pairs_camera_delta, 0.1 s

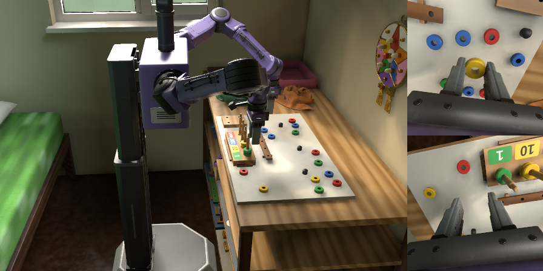R 191 9 1563, 0 87 49, -9 -48 87, 42. L 298 -120 1893, 0 87 49, -8 -48 87, 33. Base. Camera 920, 0 -88 -48

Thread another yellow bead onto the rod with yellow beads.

R: position x=+11 y=+61 z=-29 rotation rx=-0.2 ry=+0.1 rz=+0.0 | L: position x=-32 y=+9 z=-59 rotation rx=-0.2 ry=-0.2 rz=+0.3 grip=-33
